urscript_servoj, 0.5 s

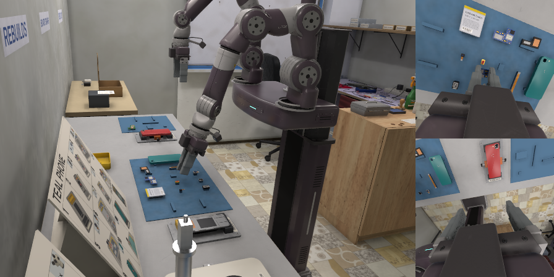R joints 8 1 13 122 0 44 -8, 345 -228 283, 0 0 -100, 0 -100 0, 94. L joints -8 5 80 77 47 -4 -32, 423 147 51, 34 0 -94, 12 -99 4, 18. Torso joints 754. Base. Camera 690 1092 534, -32 -88 -35, -94 32 6
servoj([0.1375, 0.0130, 0.2347, 2.1284, 0.0015, 0.7668, -0.1387]) # right
rq_move(0) # right
servoj([-0.1449, 0.0959, 1.3965, 1.3516, 0.8233, -0.0713, -0.5628]) # left
rq_move(205) # left
set_torso([0.754])
set_base([0.000, 0.000, 0.0000])

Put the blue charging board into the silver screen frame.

servoj([0.1364, 0.0126, 0.2346, 2.1285, 0.0002, 0.7667, -0.1366]) # right
servoj([0.2303, 0.3004, 1.0473, 1.5367, 0.5645, 0.0758, -0.7213]) # left
rq_move(213) # left
set_base([0.000, 0.000, -0.0001])
